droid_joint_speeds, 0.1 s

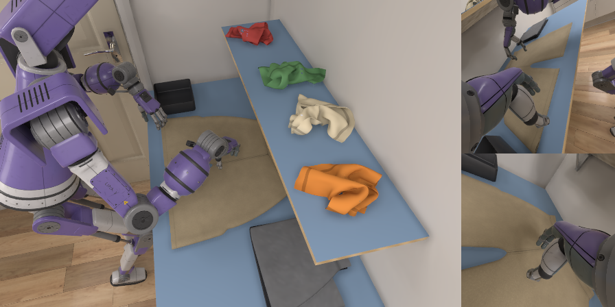R joints 33 26 -7 108 41 -76 -18, 481 -199 833, 0 0 -100, 83 56 0, 60, tips 15 9 124, 21 84 125, 4 85 126, -12 85 122. L joints 19 39 -18 135 52 -76 -23, 314 111 852, 0 0 -100, -41 91 0, 60, tips 15 -9 124, 21 -84 126, 4 -84 125, -12 -85 122. Torso joints 452. Base. Camera 164 -836 1700, 31 57 -76, 86 -50 -3

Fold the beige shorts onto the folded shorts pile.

[-0.02, 0.01, 0.01, 0.04, 0.00, 0.00, 0.01, 0.37, 0.000, 0.000, 0.000, 0.000, 0.000, 0.000, 0.000, 0.000, 0.000, 0.000, 0.000, 0.000, -0.02, 0.01, 0.01, 0.03, -0.01, 0.01, 0.01, 0.38, 0.000, 0.000, 0.000, 0.000, 0.000, 0.000, 0.000, 0.000, 0.000, 0.000, 0.000, 0.000, 0.000, 0.193, -0.008, 0.47]
